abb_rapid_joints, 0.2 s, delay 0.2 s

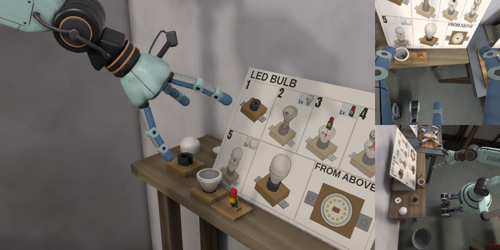R joints 29 -30 134 20 24 78, 348 -157 255, 63 -26 -73, -46 -88 -9, 142, tips 0 -82 147, 71 41 147, -71 41 147. Torso joints 135. Camera -76 -723 520, 55 75 -37, 79 -61 -5
MoveAbsJ [28.6,-29.7,133.6,20.2,23.7,78.4], vmax, fine, tool0;
g_MoveTo 142.1;
Set_thumb [0.0,-81.8,146.7];
Set_index [70.7,40.8,146.7];
Set_middle [-70.7,40.8,146.7];
Set_torso [135.2];

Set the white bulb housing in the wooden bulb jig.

MoveAbsJ [21.4,-24.1,129.0,18.9,27.2,79.9], vmax, fine, tool0;
g_MoveTo 119.8;
Set_thumb [0.0,-66.9,146.6];
Set_index [56.8,32.8,146.7];
Set_middle [-56.7,32.9,146.7];
